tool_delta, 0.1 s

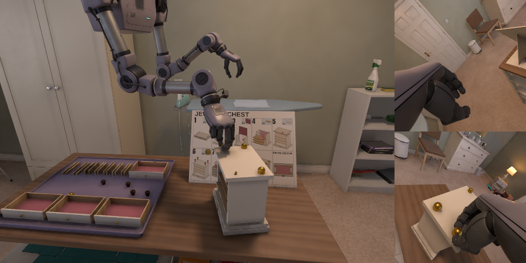R 82 300 679, 0 100 1, 45 1 -89, 11, tips 14 33 124, 22 60 126, 5 58 125, -12 43 56, -28 40 51. L 198 138 1252, 12 99 3, -92 10 38, 25, tips 15 -27 124, 22 -67 125, 5 -66 125, -13 -67 122, -32 -68 110. Base. Camera 1329, -1 35 94, 100 2 0

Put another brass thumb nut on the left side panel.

R501500501499500554489t502516494i499490497m500493497r500500500l500499501 L500500500500500500501t500500500i500500501m500500500r500500500l500500500 B500500500
